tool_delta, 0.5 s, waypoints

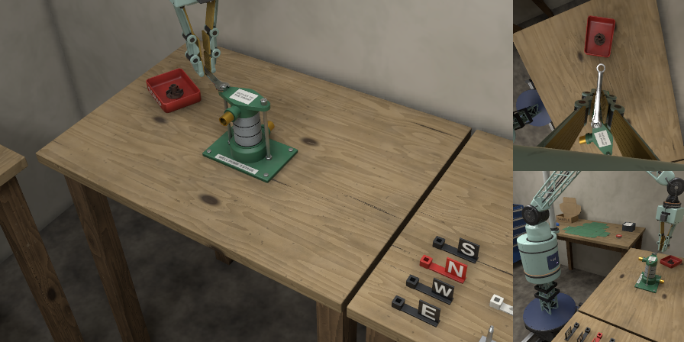R -179 815 1285, -2 100 -2, 89 3 46, 13. Camera 997, -5 66 75, 100 8 0

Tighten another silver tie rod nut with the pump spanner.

R500519500498500523487
